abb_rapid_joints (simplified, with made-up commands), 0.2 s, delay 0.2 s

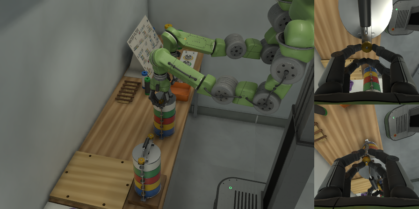R joints -13 8 78 20 132 132 -18, 565 -84 272, 1 2 -100, -95 31 -1, 6, tips 18 -11 147, 18 11 147, -18 11 146, -18 -11 146. L joints -13 13 58 39 123 144 132, 572 87 259, 0 0 -100, -100 7 0, 18, tips 19 17 146, 18 -17 146, -18 -6 142, -18 5 141. Torso joints 843. Base. Camera 293 1244 1224, 19 -75 -63, -97 -24 -1
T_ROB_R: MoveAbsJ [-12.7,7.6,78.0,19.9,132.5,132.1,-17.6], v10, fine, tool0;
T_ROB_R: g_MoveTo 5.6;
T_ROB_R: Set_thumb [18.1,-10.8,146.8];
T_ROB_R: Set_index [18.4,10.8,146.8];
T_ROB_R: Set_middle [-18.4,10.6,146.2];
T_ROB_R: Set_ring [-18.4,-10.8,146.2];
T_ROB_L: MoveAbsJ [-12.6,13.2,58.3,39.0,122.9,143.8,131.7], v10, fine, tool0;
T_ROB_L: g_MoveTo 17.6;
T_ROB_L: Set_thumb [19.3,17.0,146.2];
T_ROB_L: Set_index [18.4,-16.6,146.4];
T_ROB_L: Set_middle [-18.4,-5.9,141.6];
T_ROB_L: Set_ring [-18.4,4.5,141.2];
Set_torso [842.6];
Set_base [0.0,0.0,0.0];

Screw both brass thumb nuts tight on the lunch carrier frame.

T_ROB_R: MoveAbsJ [-13.1,8.4,75.1,19.7,132.7,130.4,-16.1], v60, fine, tool0;
T_ROB_R: g_MoveTo 5.5;
T_ROB_R: Set_thumb [18.2,-11.0,146.8];
T_ROB_R: Set_index [18.4,10.8,147.1];
T_ROB_R: Set_middle [-18.4,12.6,149.1];
T_ROB_R: Set_ring [-18.4,-14.5,148.5];
T_ROB_L: MoveAbsJ [-12.6,15.7,59.0,33.8,126.3,139.6,108.5], v150, fine, tool0;
T_ROB_L: g_MoveTo 2.9;
T_ROB_L: Set_thumb [18.4,-6.2,135.0];
T_ROB_L: Set_index [18.4,15.0,129.8];
T_ROB_L: Set_middle [-18.4,11.3,131.7];
T_ROB_L: Set_ring [-18.4,-12.4,131.3];
Set_torso [841.5];
Set_base [0.1,0.1,0.0];
